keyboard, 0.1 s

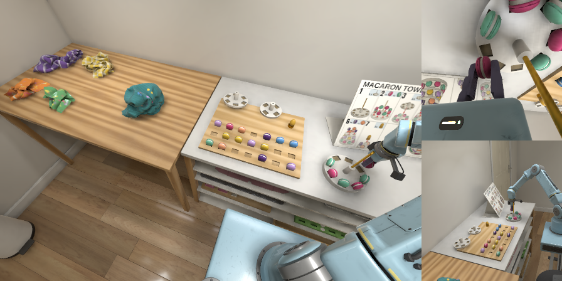R 622 633 333, 0 100 0, -98 0 -18, 24. Base. Camera 712, 0 82 57, 100 0 0

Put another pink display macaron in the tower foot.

> f4 x6
